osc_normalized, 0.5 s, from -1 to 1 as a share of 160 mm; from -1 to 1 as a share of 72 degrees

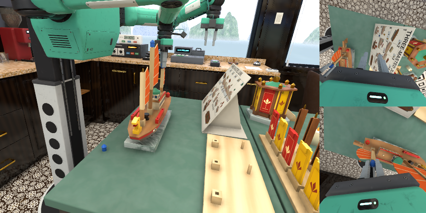R 379 150 1063, 0 -3 -100, 53 -85 3, 17. L 586 319 1168, 0 0 -100, 100 3 0, 30. Base. Camera 586 -742 1200, -22 91 -36, 97 25 4

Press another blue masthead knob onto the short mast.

[-0.002, 0.000, -0.064, 0.000, 0.000, 0.000, 1.00, 0.000, 0.000, 0.000, 0.000, 0.000, 0.000, 0.45, 0.000, 0.000, 0.000]
